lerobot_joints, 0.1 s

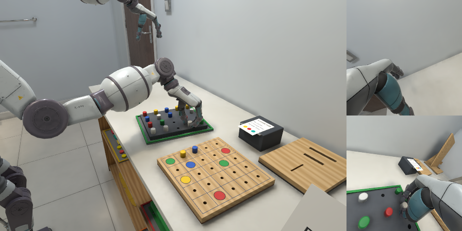R joints 36 22 -7 79 -11 -87 66, 744 -476 45, 0 1 -100, 40 -91 -1, 14, tips 21 41 153, 34 76 154, 9 75 154. L joints 102 22 -95 77 59 -65 63, 879 -2 341, 0 0 -100, -100 0 0, 119, tips 22 14 152, 30 -130 154, 6 -130 154. Torso joints 548. Camera 174 -1078 512, 55 69 -47, 77 -64 -3
{"right_j1.pos": 35.9, "right_j2.pos": 21.6, "right_j3.pos": -6.8, "right_j4.pos": 79.2, "right_j5.pos": -10.7, "right_j6.pos": -86.9, "right_j7.pos": 65.9, "right_grip.pos": 12, "right_thumb_x.pos": 21.0, "right_thumb_y.pos": 41.1, "right_thumb_z.pos": 153.4, "right_index_x.pos": 33.5, "right_index_y.pos": 75.6, "right_index_z.pos": 154.4, "right_middle_x.pos": 8.8, "right_middle_y.pos": 74.8, "right_middle_z.pos": 154.5, "left_j1.pos": 101.8, "left_j2.pos": 21.9, "left_j3.pos": -95.2, "left_j4.pos": 76.5, "left_j5.pos": 58.8, "left_j6.pos": -65.4, "left_j7.pos": 63.2, "left_grip.pos": 100, "left_thumb_x.pos": 21.5, "left_thumb_y.pos": 13.5, "left_thumb_z.pos": 151.9, "left_index_x.pos": 29.9, "left_index_y.pos": -129.7, "left_index_z.pos": 153.6, "left_middle_x.pos": 5.8, "left_middle_y.pos": -130.2, "left_middle_z.pos": 154.5, "t1.pos": 548.2}

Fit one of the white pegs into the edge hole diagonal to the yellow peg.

{"right_j1.pos": 35.9, "right_j2.pos": 21.6, "right_j3.pos": -6.8, "right_j4.pos": 79.1, "right_j5.pos": -10.7, "right_j6.pos": -86.7, "right_j7.pos": 65.9, "right_grip.pos": 5, "right_thumb_x.pos": 22.5, "right_thumb_y.pos": 50.0, "right_thumb_z.pos": 150.4, "right_index_x.pos": 33.0, "right_index_y.pos": 72.7, "right_index_z.pos": 153.4, "right_middle_x.pos": 8.8, "right_middle_y.pos": 71.8, "right_middle_z.pos": 152.5, "left_j1.pos": 101.8, "left_j2.pos": 21.8, "left_j3.pos": -95.2, "left_j4.pos": 76.5, "left_j5.pos": 58.8, "left_j6.pos": -65.4, "left_j7.pos": 63.2, "left_grip.pos": 100, "left_thumb_x.pos": 21.5, "left_thumb_y.pos": 13.5, "left_thumb_z.pos": 151.9, "left_index_x.pos": 29.9, "left_index_y.pos": -129.7, "left_index_z.pos": 153.6, "left_middle_x.pos": 5.8, "left_middle_y.pos": -130.2, "left_middle_z.pos": 154.5, "t1.pos": 548.2}
